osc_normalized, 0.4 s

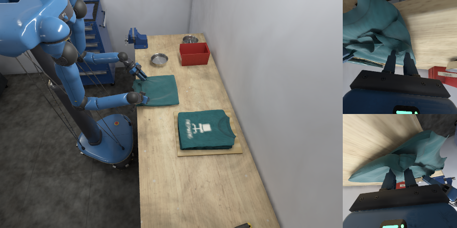R 428 -107 917, 36 56 -74, -84 54 0, 25. L 429 103 923, 62 -30 -72, 43 90 -1, 24. Base. Camera 443 -1025 1991, 11 57 -81, 99 -15 3

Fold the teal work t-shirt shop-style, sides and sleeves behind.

[-0.005, 0.004, 0.003, 0.000, 0.000, 0.000, 0.75, 0.002, -0.002, -0.002, 0.011, -0.008, 0.000, 0.76, 0.000, 0.000, 0.000]
